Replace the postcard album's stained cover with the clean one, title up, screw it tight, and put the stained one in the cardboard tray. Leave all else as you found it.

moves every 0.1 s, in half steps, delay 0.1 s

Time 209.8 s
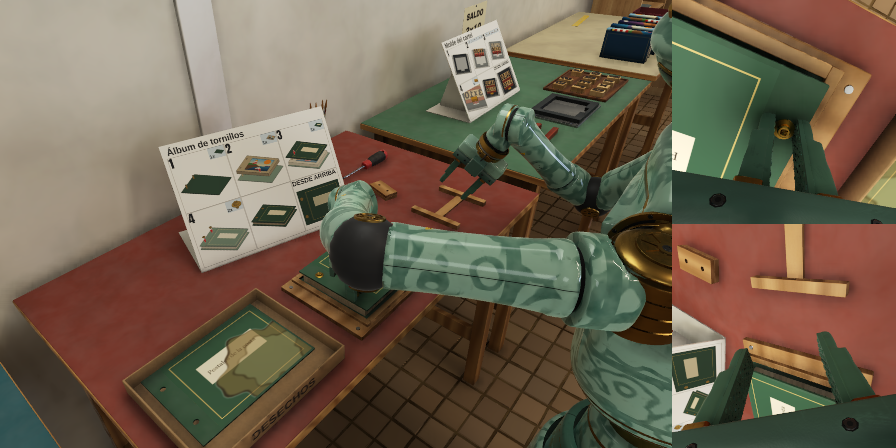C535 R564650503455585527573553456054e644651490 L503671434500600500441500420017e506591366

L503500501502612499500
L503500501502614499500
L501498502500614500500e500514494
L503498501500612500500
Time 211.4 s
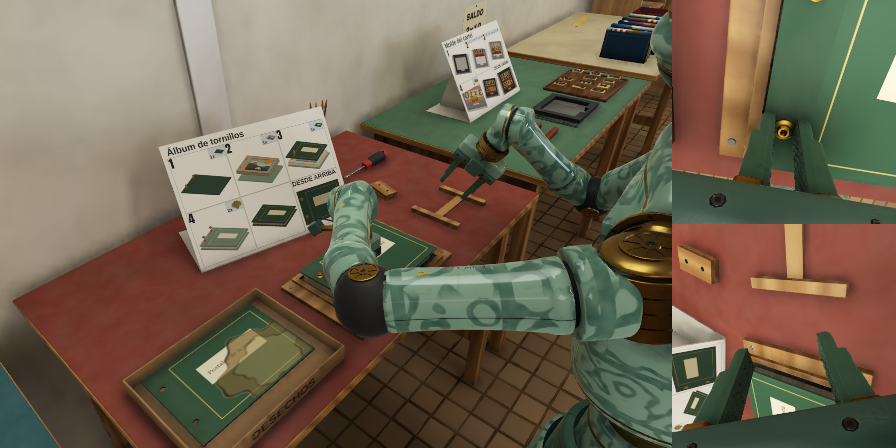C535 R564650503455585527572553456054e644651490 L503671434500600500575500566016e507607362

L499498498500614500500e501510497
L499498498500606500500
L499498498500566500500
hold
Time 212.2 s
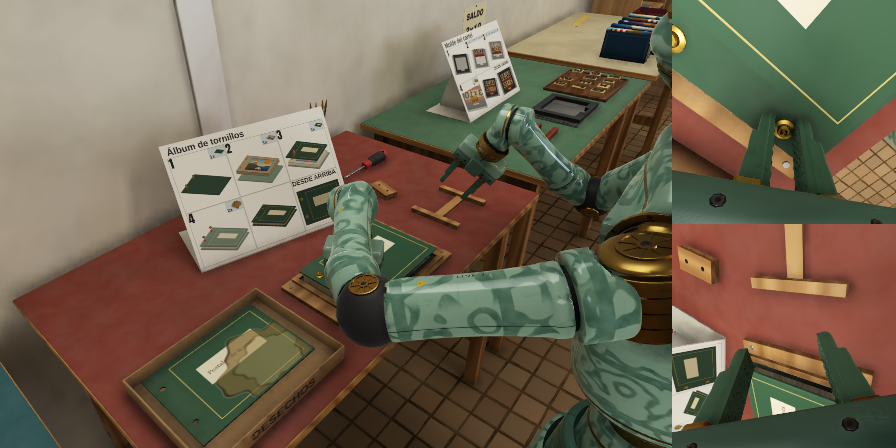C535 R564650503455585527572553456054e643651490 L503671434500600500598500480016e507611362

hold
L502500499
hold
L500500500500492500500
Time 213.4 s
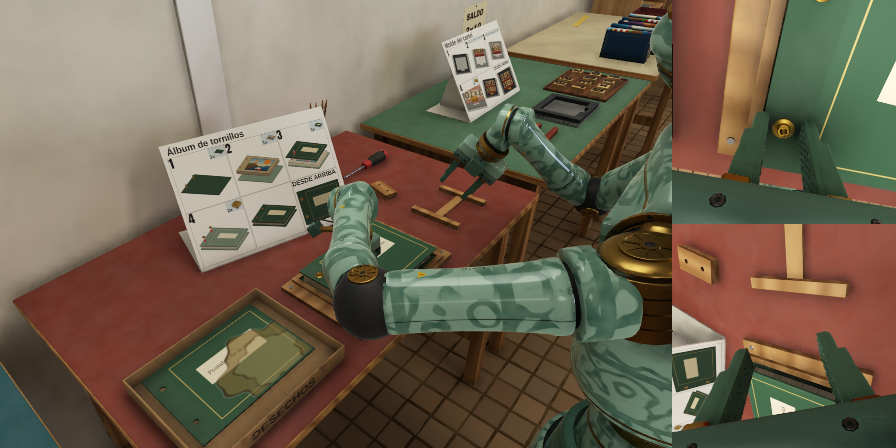C535 R564650503455585527573553456054e643651490 L503671434500600500556500583026e506606362

L498500501500386500500
L498500501500386500500
L502500499500388500500
L501500497500388500500
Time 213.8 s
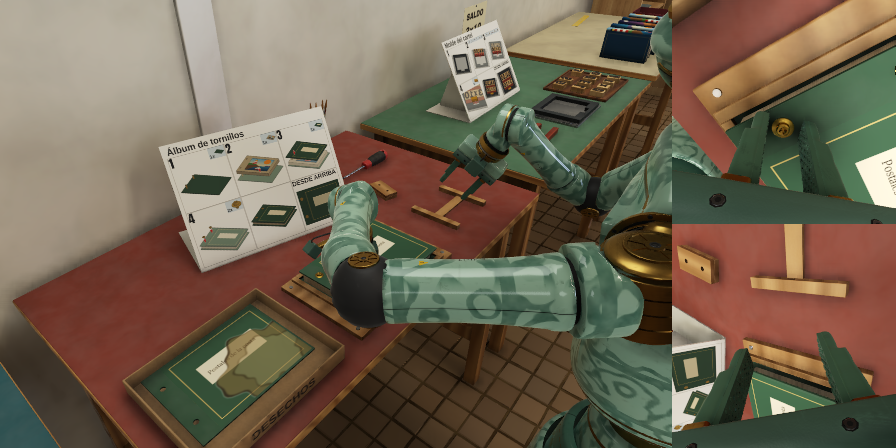C535 R564650503455585527573553456054e644651490 L503671434500600500476500597026e506602363

L502500499499388498500
L503500501499388498500e500478506
L500500500498388501500
L499500498498386501500
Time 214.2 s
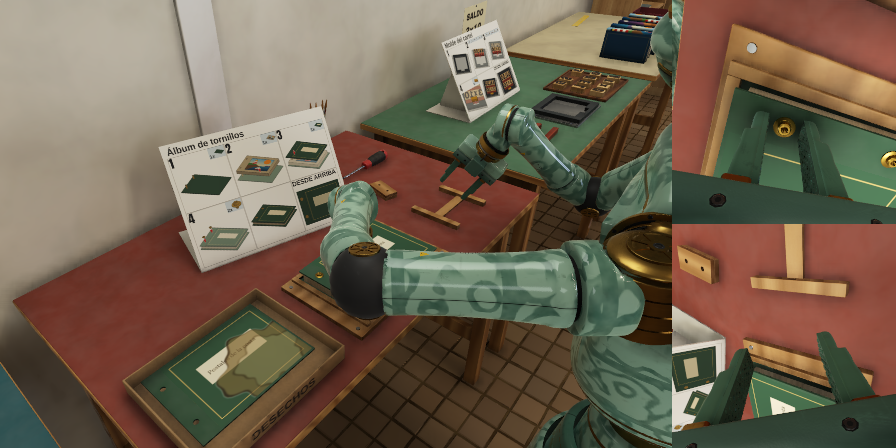C535 R564650503455585527572553456054e644651490 L503671434500600500412500548026e506598364

L501500497500386500500
L501500497500388500500
L501500497500388500500
L500500500500386500500e501478510
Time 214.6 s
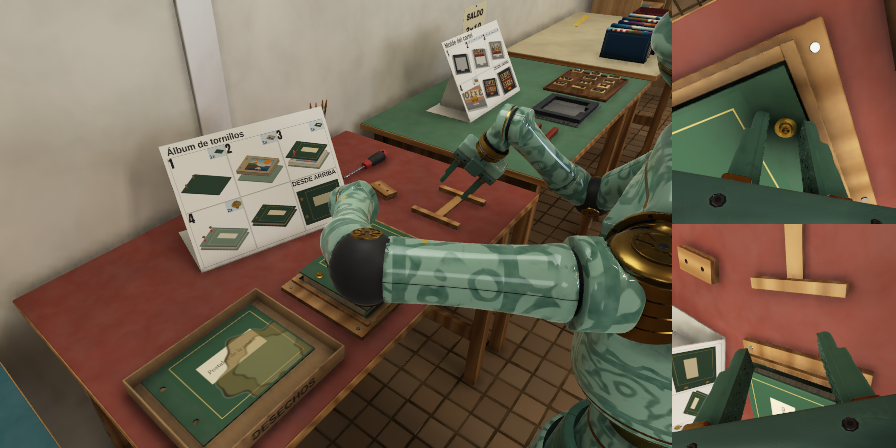C535 R564650503455585527573553456054e644651490 L503671434500600500406500467026e506594365

L500500500500386500500
L500500500499388498500
L500500500500388500500
L500500500500388500500e504474513
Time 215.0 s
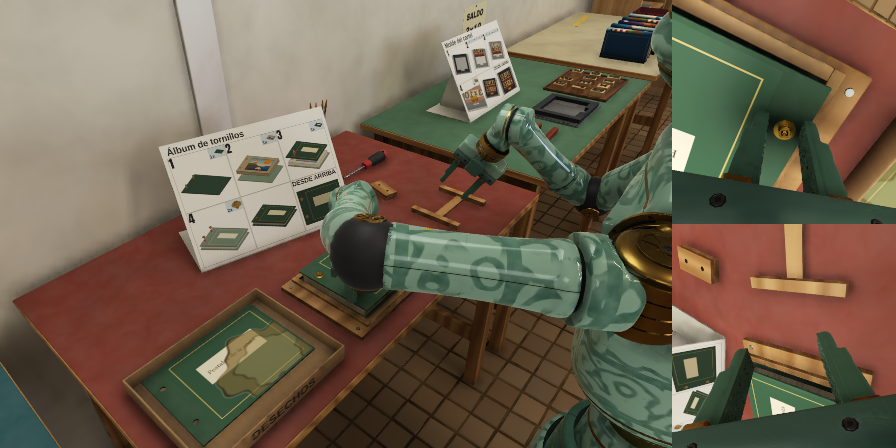C535 R564650503455585527572553456054e644651490 L503671434500600500462500408026e506590366

L502500499500388500500
L499500498500394500500
L499500498500434500500
L499500498500476500500
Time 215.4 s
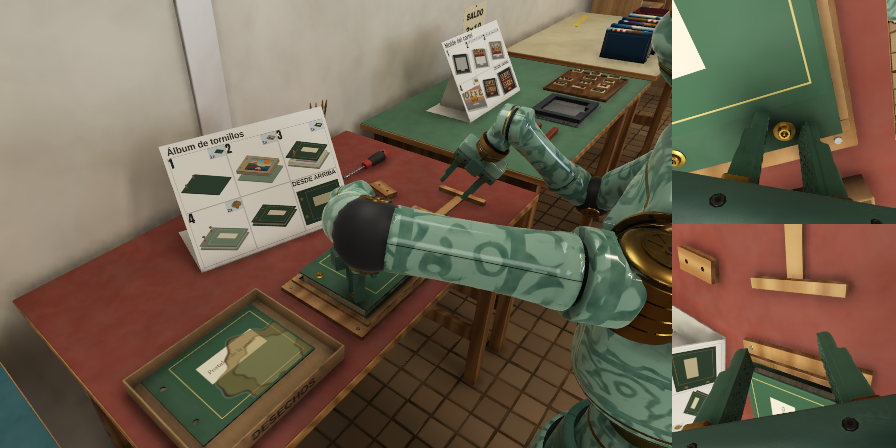C535 R564650503455585527572553456054e644651490 L503671434500600500541500409026e507585369

hold
hold
L500500500500500500474
hold
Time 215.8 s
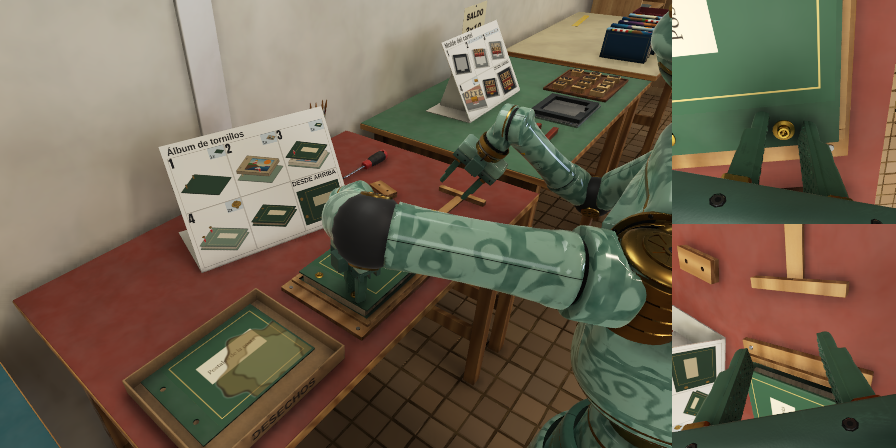C535 R564650503455585527573553456054e644651490 L503671434500600501551501414026e507584369

hold
hold
L502500499500508500500
L502500499500546500500
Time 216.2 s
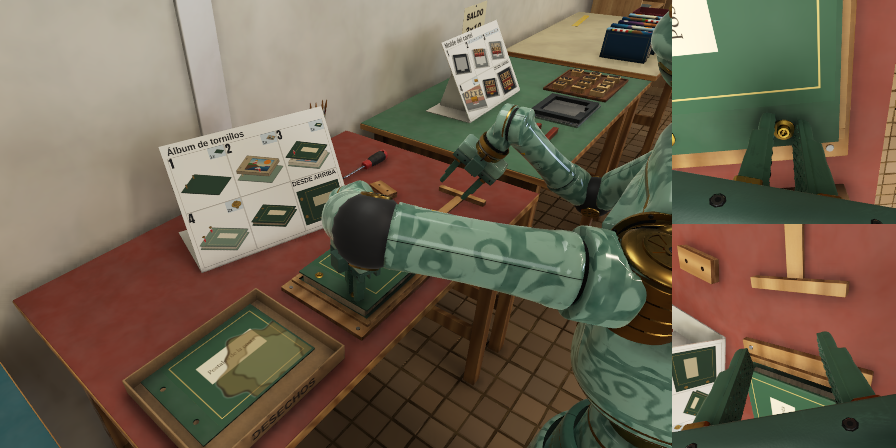C535 R564650503455585527573553456054e644651490 L503671434500600500550500414017e507584369

L500500500500588500500
L500500500500610500500
L500500500500614500500
L500500500500614500500
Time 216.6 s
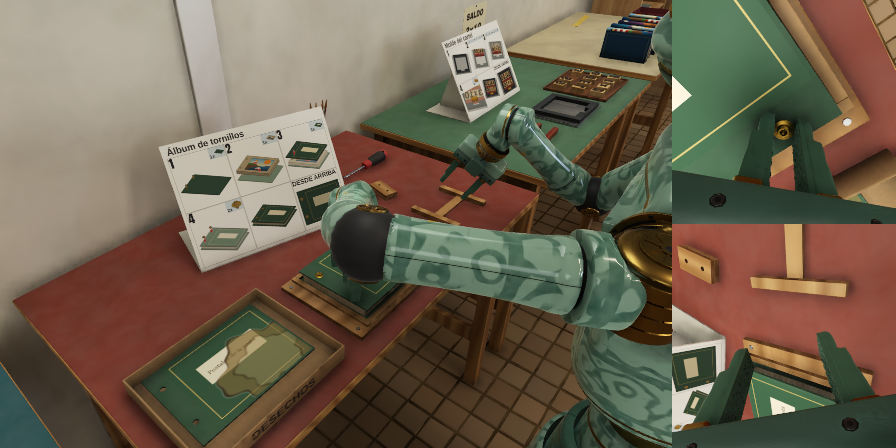C535 R564650503455585527573553456054e644651490 L503671434500600500489500401017e506588367

L501500502500612500500
L501500502502612499500e499518496
L501500502502614499500
L501500502502614499500
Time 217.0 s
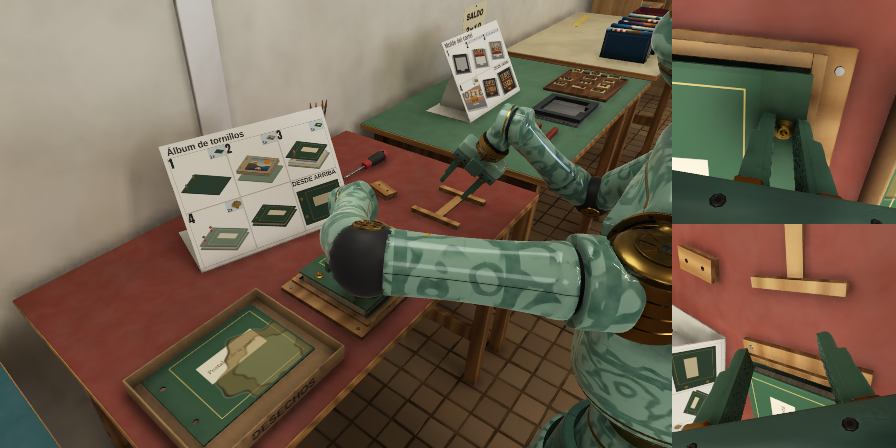C535 R564650503455585527572553456054e644651490 L503671433500600500419500442017e506592365

L501500502502612499500
L503500501502612499500
L503500503500614500500
L503500503500614500500
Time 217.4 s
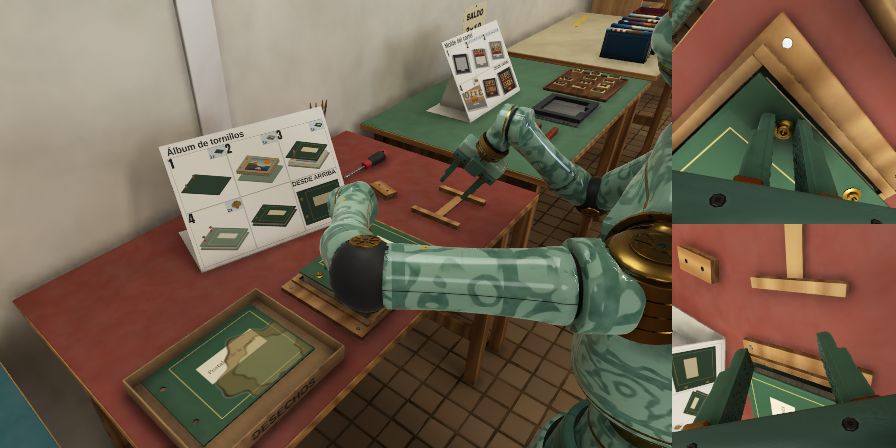C535 R564650503455585527573553456054e644651490 L502671433500600500402500521017e505597364

L503500503502614499500
L503500501501614497500e501514496
L503500501502612499500
L503500501500612500500
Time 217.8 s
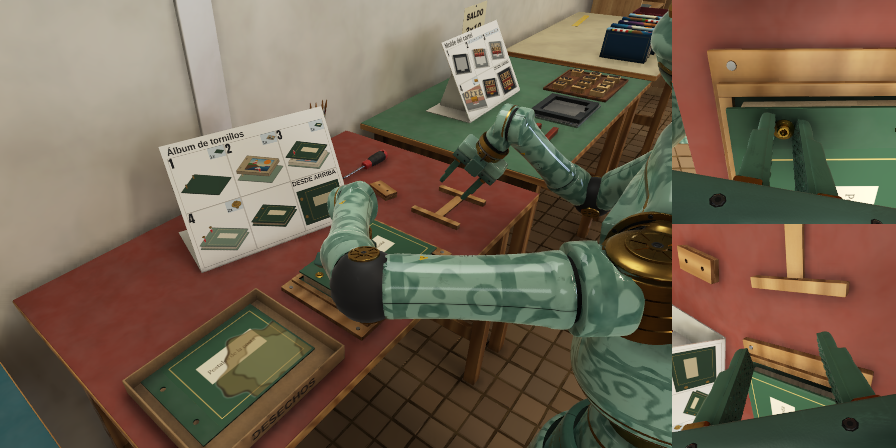C535 R564650503455585527573553456054e644651490 L502671434500600500451500587017e506601363

L503500501500614500500
L503500501502614499500
L504500499502612499500
L504500499500612500500
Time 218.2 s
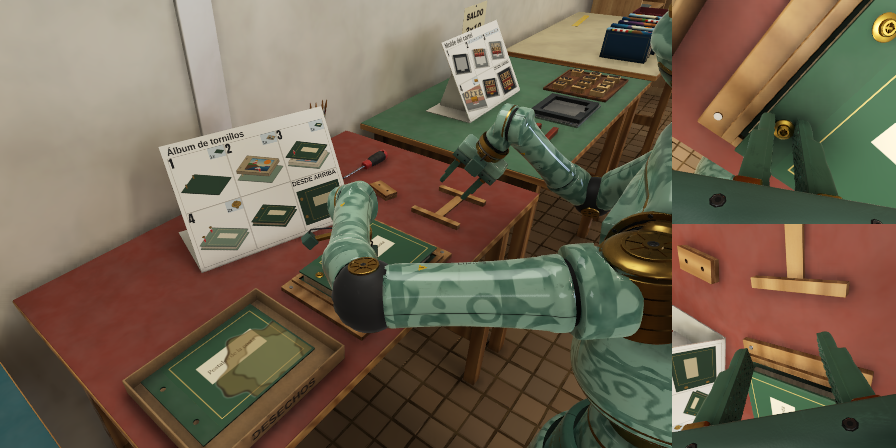C535 R564650503455585527573553456054e644651490 L502671434500600500532500595017e506604362

L502500499500614500500
L502500499500614500500
L502500499500612500500e502510499
L501500497500612500500
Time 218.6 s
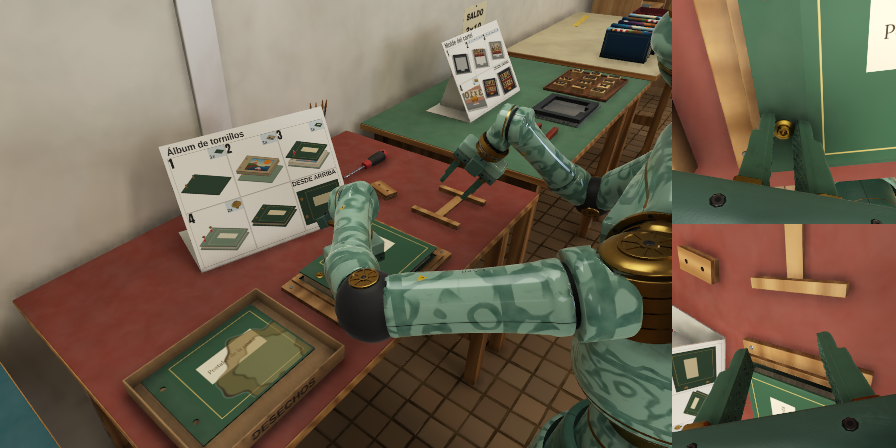C535 R564650503455585527572553456054e644651490 L503671434500600500592500540017e507608362

L499500498499606498500
L499500498500568500500
hold
L499500498500504500500
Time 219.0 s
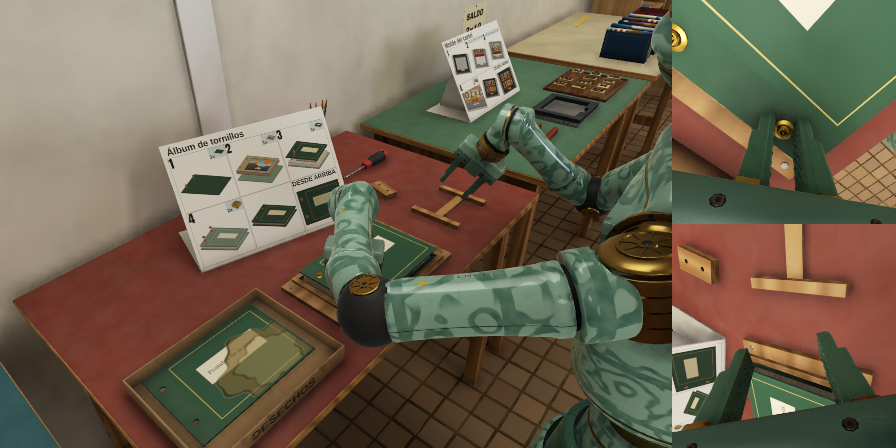C535 R564650503455585527572553456054e644651490 L503671434500600500598500480017e507611362

hold
hold
L499500498500498500510
hold
hold
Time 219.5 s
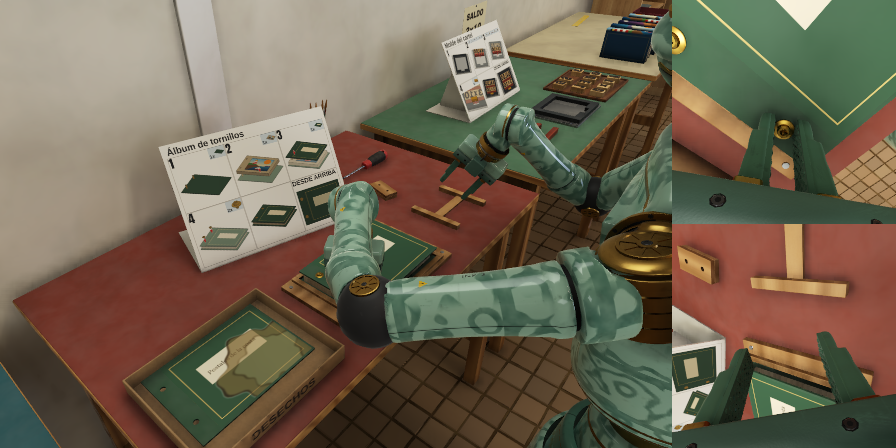C535 R564650503455585527572553456054e644651490 L503671434500600500598500480021e507611362

hold
L501500497500494500500
L499500498500456500500
L500500500500416500500
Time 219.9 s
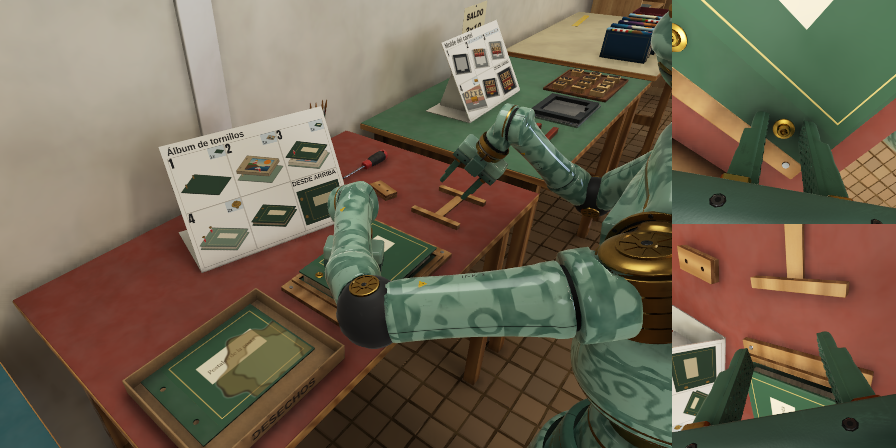C535 R564650503455585527573553456054e644651490 L503671434500600500598500482027e507611361

L502500499497396499500
L502500499499392498500
L501500497500394500500
L501502497498394501500
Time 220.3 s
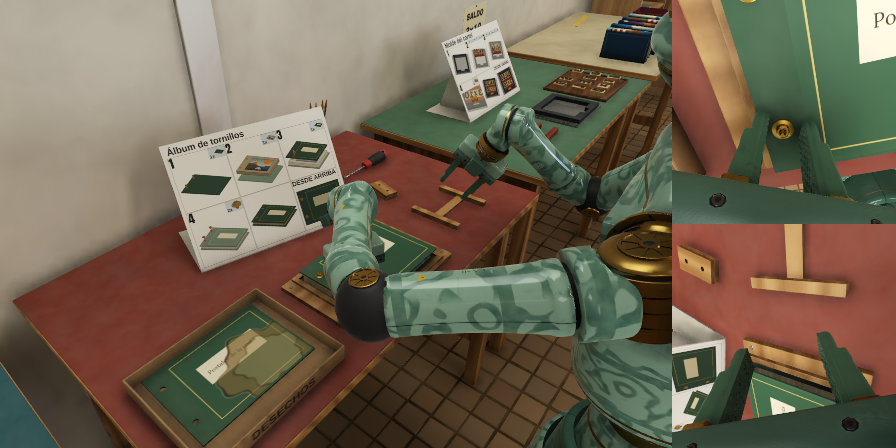C535 R564650503455585527572553456054e644651490 L503671434500600500587500549027e507608362

L501502497498392501500e497480503
L502500499500392500500
L501500497500392500500
L500500500499394498500
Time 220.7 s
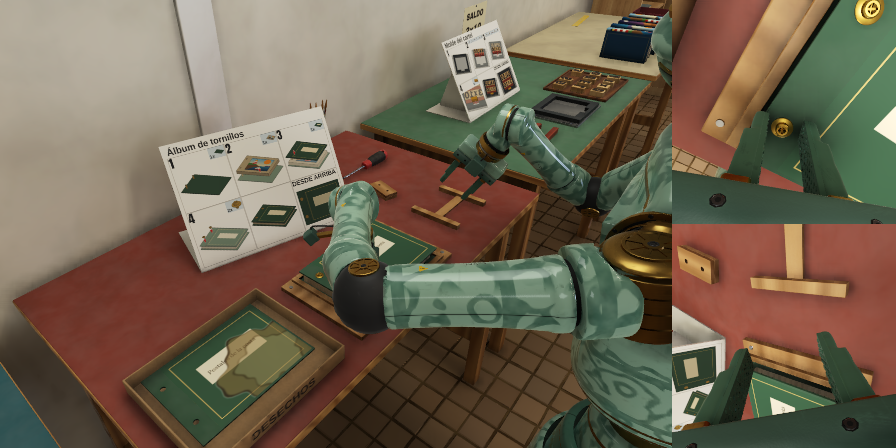C535 R564650503455585527572553456054e644651490 L503671434499600500526500597027e506604362

L503502501499394498500
L504502501500394500500
L501502497498392501500e498478507
L499502498499392498500
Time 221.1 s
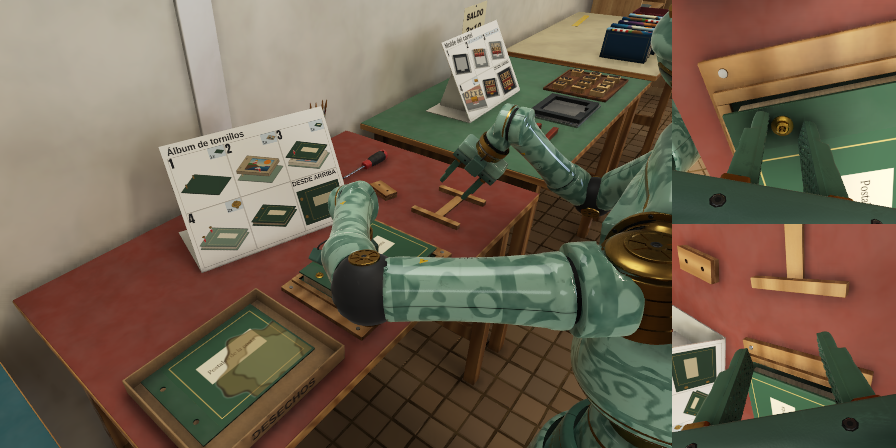C535 R564650503455585527572553456054e644651490 L503671434500600500450500587027e506602363

L500502500500392500500
L499502498498392501500
L501502496497394499500
L502502499499394498500
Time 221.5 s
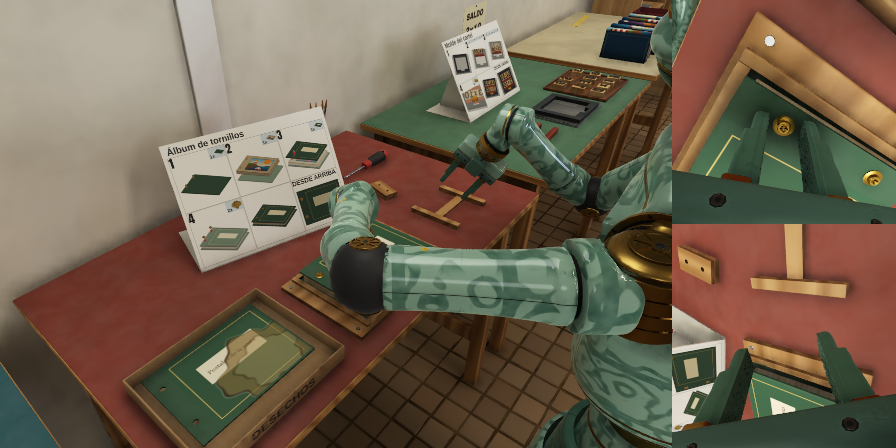C535 R564650503455585527572553456054e643651490 L503671434500600500403499524027e505597364

L500502500500392500500
L501502497498392501500
L503502495497394499500e502476508
L503502497500394500500
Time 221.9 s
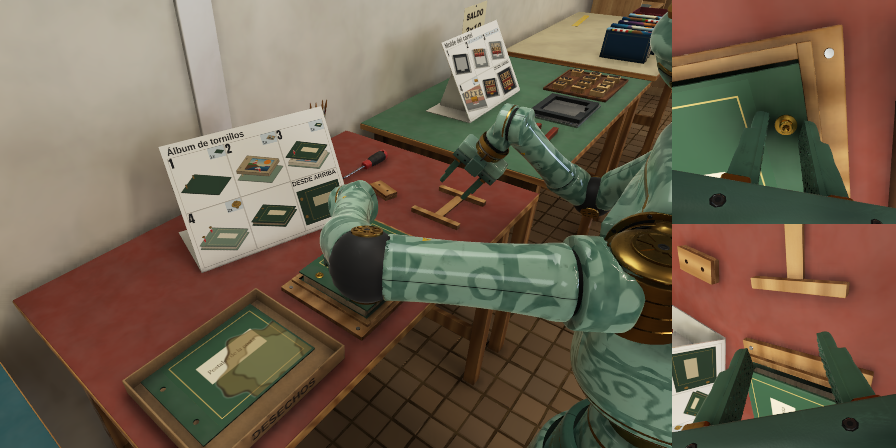C535 R564650503455585527572553456054e644651490 L503671434500600500415500448027e506594365

L499502498500392500500
L498502501500392500500
L496502501500394500500
L497502499500394500500
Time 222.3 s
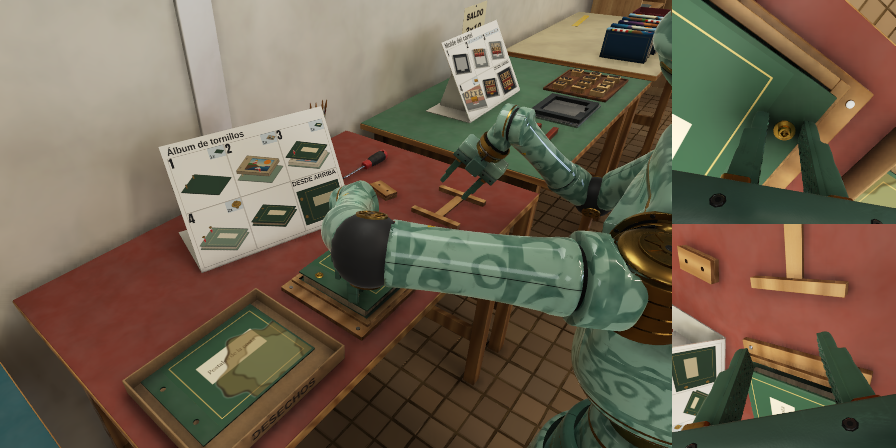C535 R564650503455585527572553456054e644651490 L503671434500600500477500403027e506589367

L497502499500392500500e504476513
L499502498500400500500
L497502499500436500500
L499502498
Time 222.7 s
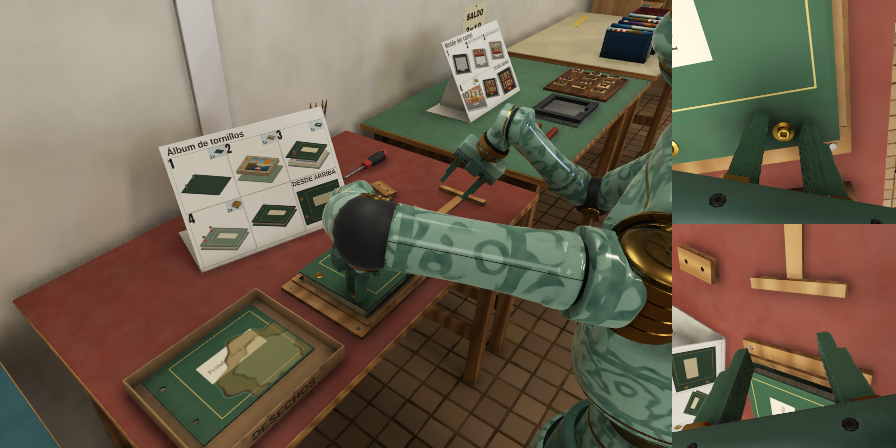C535 R564650503455585527572553456054e644651490 L503671434500600500551501414027e507584369

hold
hold
L499502498500500500474
hold
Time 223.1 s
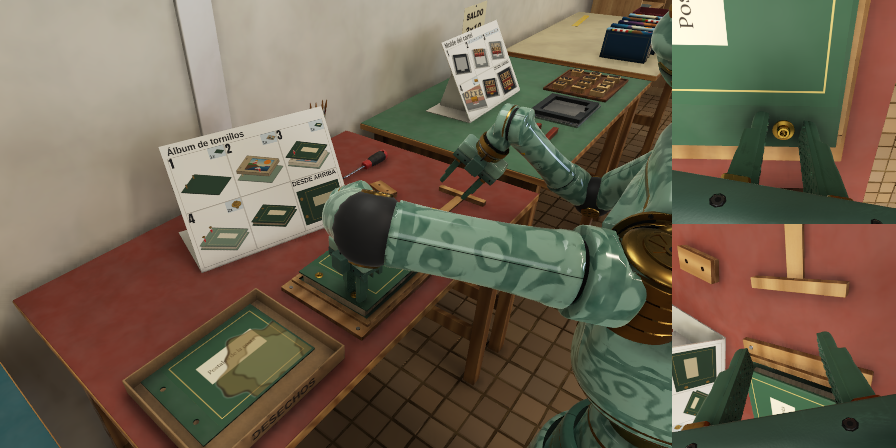C535 R564650503455585527572553456054e644651490 L503671434500600501561501420027e507583369

hold
hold
L502502499500526500500
L500502500500570500500
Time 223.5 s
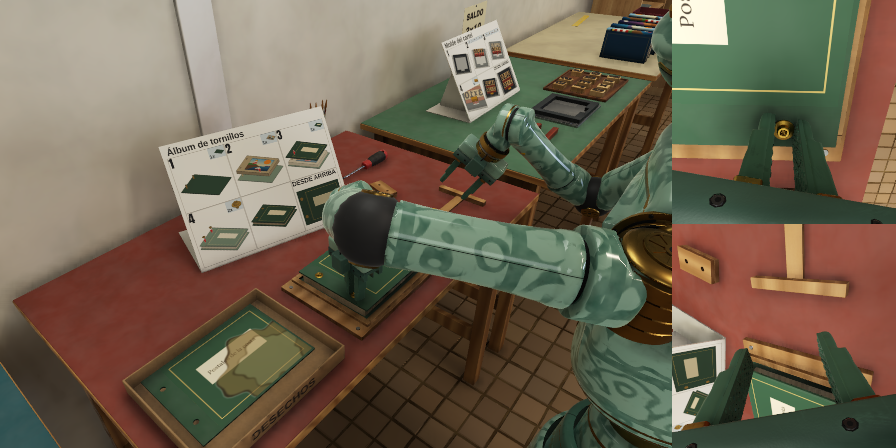C535 R564650503455585527572553456054e644651490 L503671434500600501560501420016e507583369

L500502500500600500500
L500502500500610500500
L500502500500610500500
L500502500500612500500
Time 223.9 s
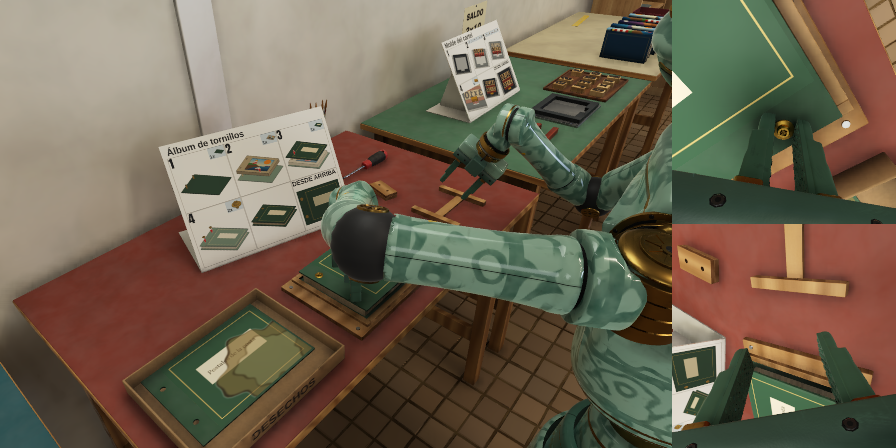C535 R564650503455585527572553456054e644651490 L503671434500600500493500400016e506588367

L501502502500612500500
L501502502502612499500
L501502502502612499500e499518496
L501502504502612499500
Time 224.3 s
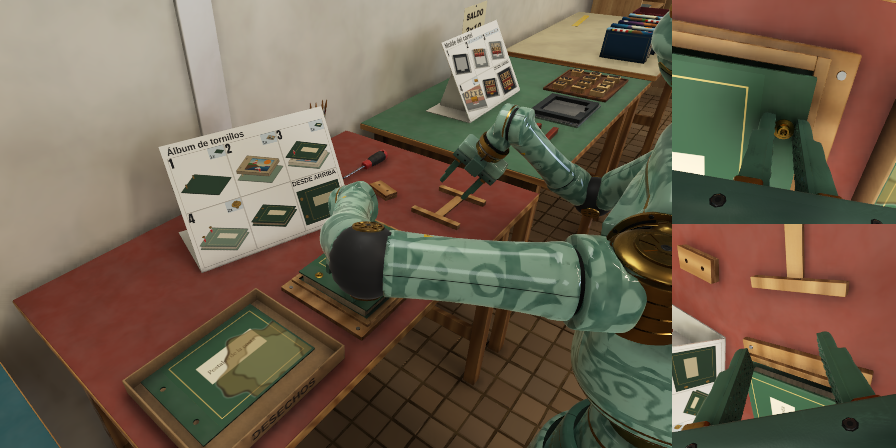C535 R564650503455585527573553456054e644651490 L503671433500600500423500436016e506593365

L501502504500610500500
L501502504502610499500
L501502504502612499500
L503502503502612499500
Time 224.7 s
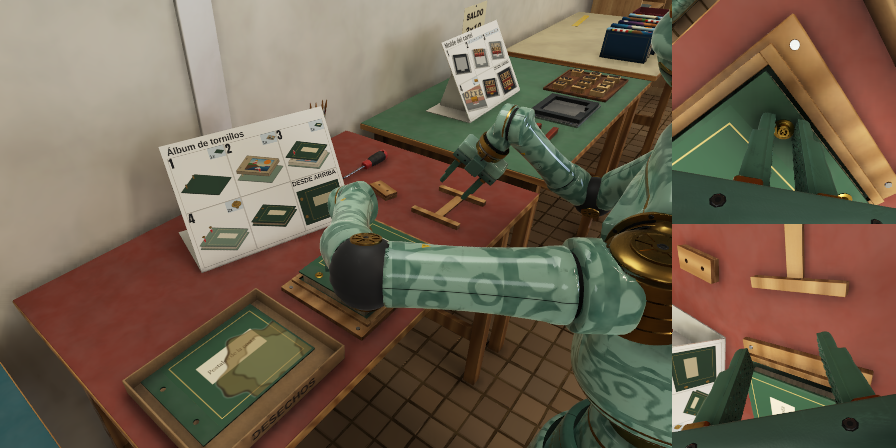C535 R564650503455585527573553456054e644651490 L502671433500600500401500511016e505596364

L503502503502612499500
L503502503502612499500
L505502503501612497500
L505502503501612497500e502514499
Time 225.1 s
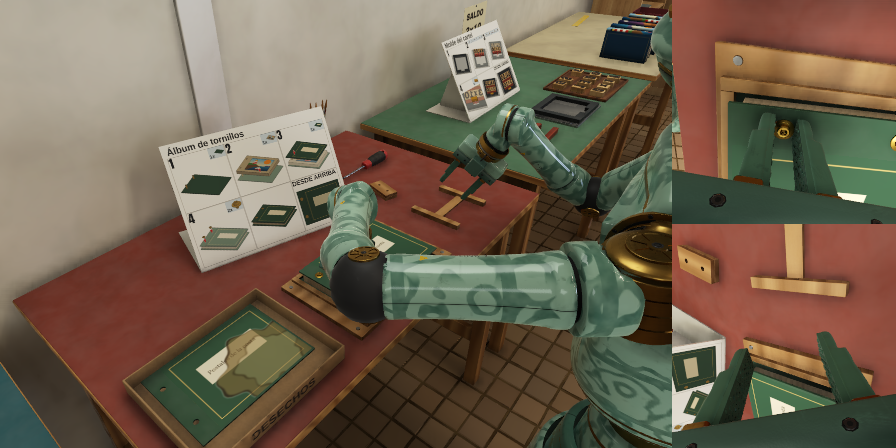C535 R564650503455585527573553456054e644651490 L502671433500600500439500579016e506600363

L505502503500612500500
L505502503500612500500
L504500501501612497500
L504502501501612497500
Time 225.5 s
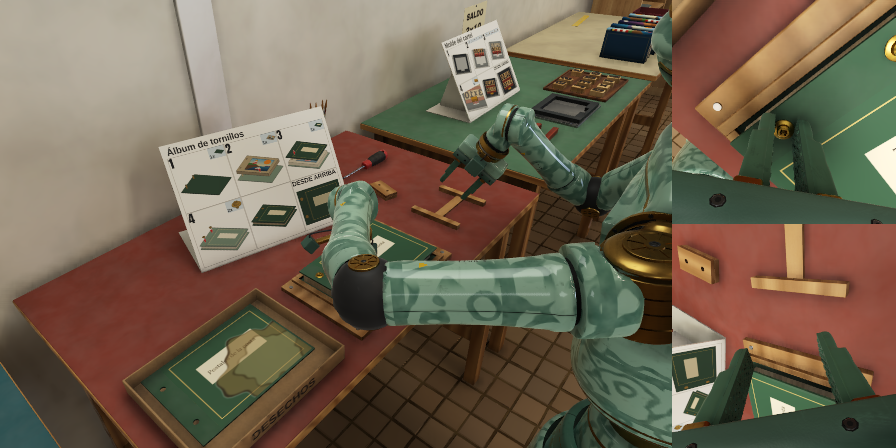C535 R564650503455585527573553456054e644651490 L502671434499600500515500599016e506603363

L504500501502612499500
L504500499502612499500
L504500499500612500500
L502500499499610498500
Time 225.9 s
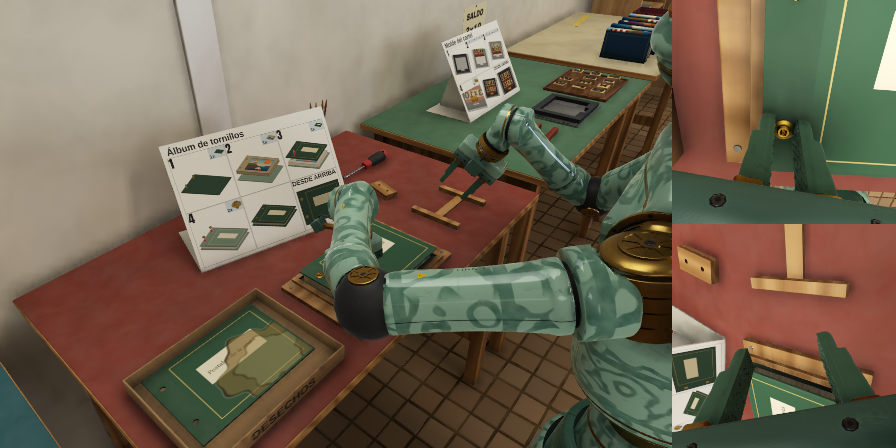C535 R564650503455585527573553456054e644651490 L503671434499600500582500557016e507607362

L501500497499612498500e502512499
L501500497502612499500
L499500498502586499500
L499500498500544500500
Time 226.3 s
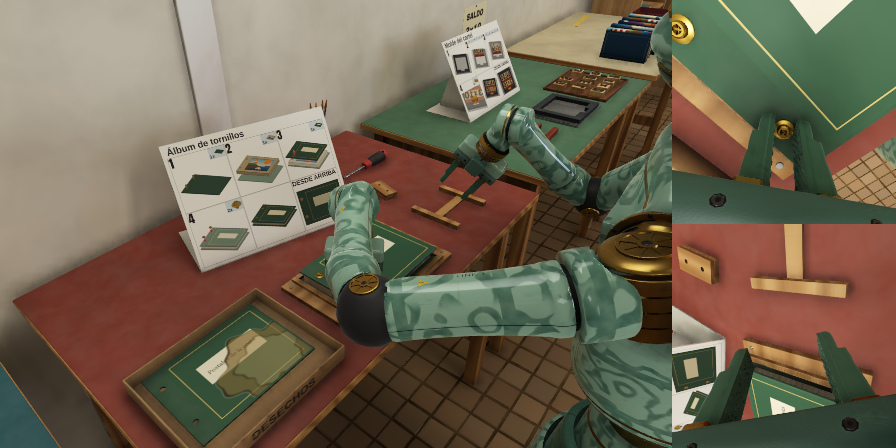C535 R564650503455585527572553456054e644651490 L503671434500600500598500482016e507610362

hold
hold
L499500496500500500510
hold
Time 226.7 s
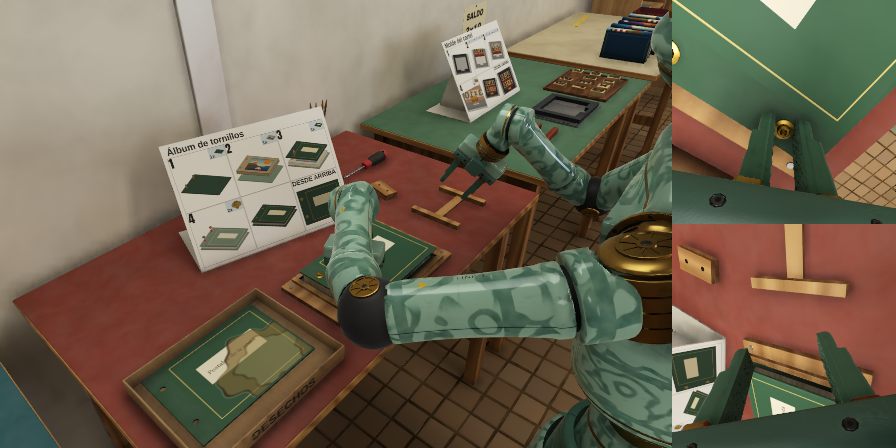C535 R564650503455585527572553456054e644651490 L503671434500600500596500471016e507611362

hold
hold
hold
L500494500
L500490500500494500500
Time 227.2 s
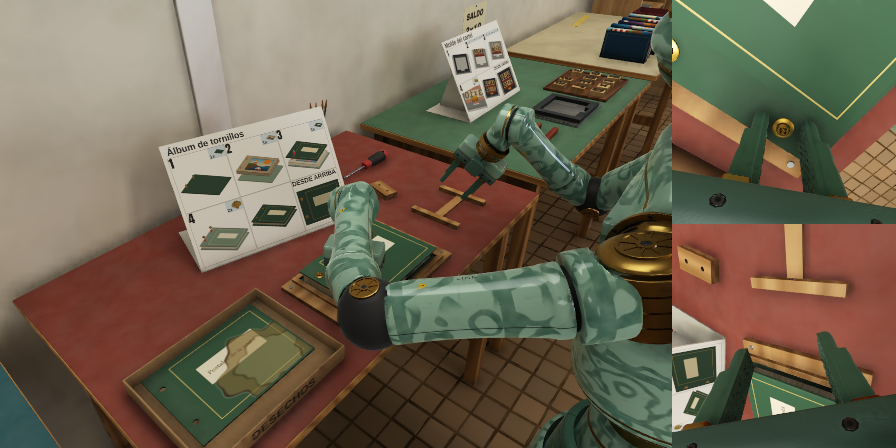C535 R564650503455585527572553456054e644651490 L503671434500600500596500471026e507611361

L500490500500456500500
L500496500500416500500
L500498500500396500500
L500498500498392501500
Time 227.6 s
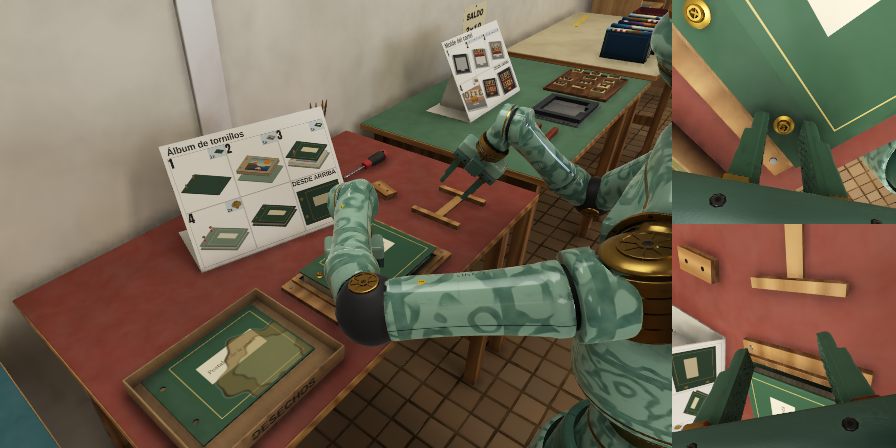C535 R564650503455585527573553456054e644651490 L503670434500600500599500512026e507609361

L502498499500392500500
L502498499500392500500e496478501
L502500499500392500500
L500498500500390500500
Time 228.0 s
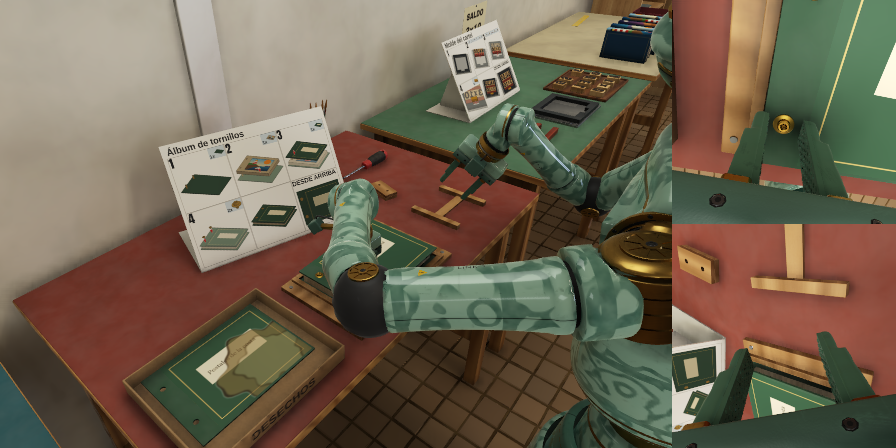C535 R564650503455585527572553456054e644651490 L503670434500600500560500580026e506606362

L502498499500392500500
L500498500500392500500
L500498500500392500500
L502500499497392499500
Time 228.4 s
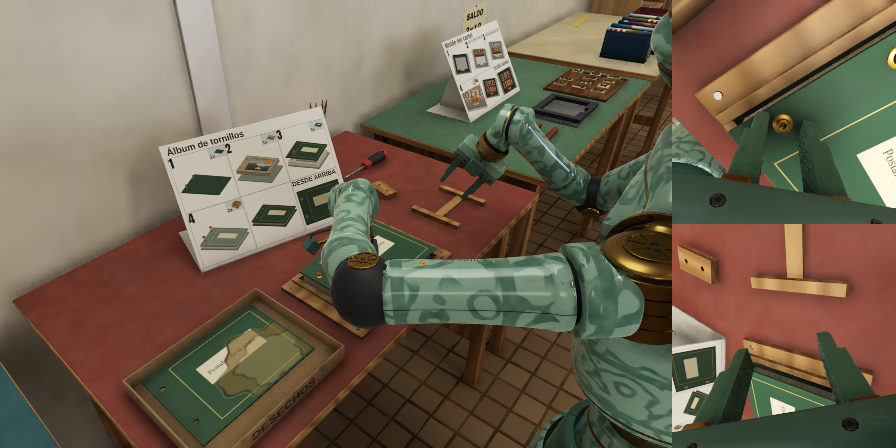C535 R564650503455585527573553456054e644651490 L503669434500600501484499599026e506602362

L502500499499392498500e498476507
L500498500500392500500
L499498498500392500500
L502498499498392501500
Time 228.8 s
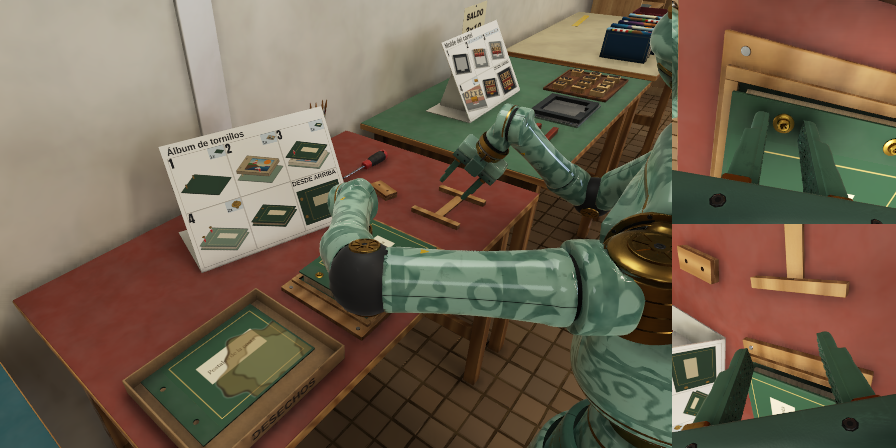C535 R564650503455585527573553456054e643651490 L503670434500600500418500557026e505598363

L502500499498392501500
L502498499500392500500
L502500499500392500500
L500498500500390500500
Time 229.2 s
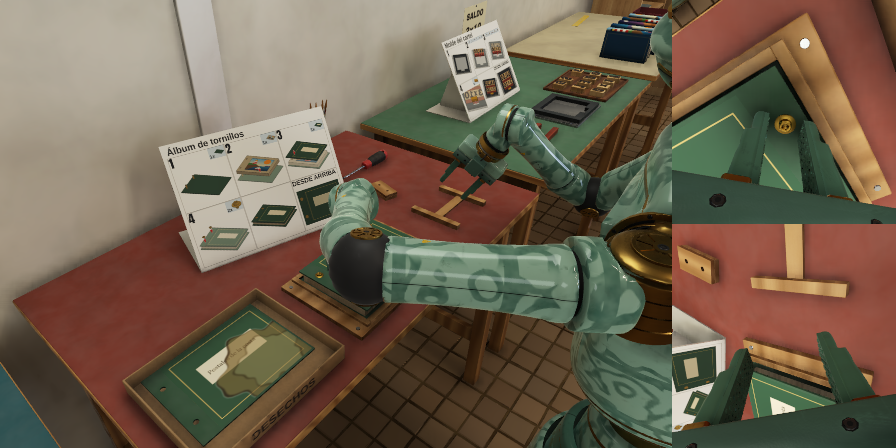C535 R564650503455585527572553456054e643651490 L503670434500600500402500480026e505594364

L500498500500390500500e502476506
L499498498500392500488
L502500499500392500500
L502500499500392500500
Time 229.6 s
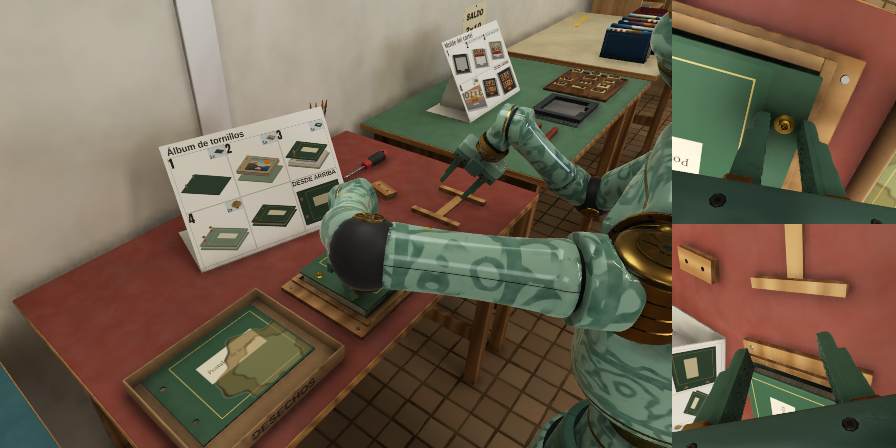C535 R564650503455585527573553456054e644651490 L503670434500600500447500415014e506590366

L502498499500392500500
L502498499499392498500e505470509
L502498499500392500500
L500498500498400501500
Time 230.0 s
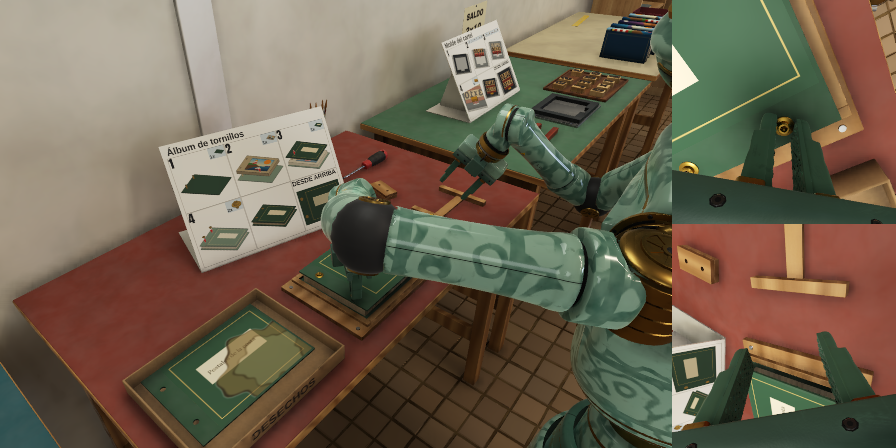C535 R564650503455585527573553456054e644651490 L503670434500600500525500403014e506585368

L499500498500436500500
hold
L502498499
hold
